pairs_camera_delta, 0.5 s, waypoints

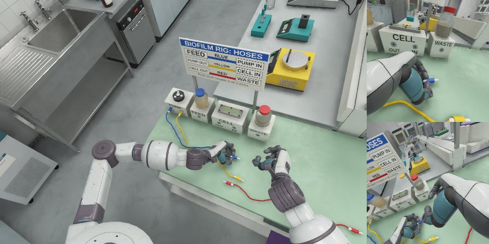R 322 137 930, -38 -7 92, 82 -49 30, 12, tips 24 35 133, 26 81 135, 9 54 93. L 267 190 1198, 75 51 42, -30 83 -47, 0, tips 25 -42 132, 28 -71 134, 9 -55 90. Base. Camera 1153, -18 -52 -83

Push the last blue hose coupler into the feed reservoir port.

R: position x=-1 y=+0 z=-1 grip=+1 thumb thumb_x=+0 thumb_y=-1 thumb_z=+0 index index_x=-1 index_y=+1 index_z=+0 middle middle_x=+0 middle_y=+0 middle_z=-1 | L: position x=-47 y=-55 z=-15 rotation rx=-8.0 ry=-5.6 rz=-12.8 grip=+1 thumb thumb_x=+2 thumb_y=-11 thumb_z=-4 index index_x=+2 index_y=+10 index_z=-4 middle middle_x=+0 middle_y=+0 middle_z=-8 | base forward=+0 left=+0 turn_left=+0.0
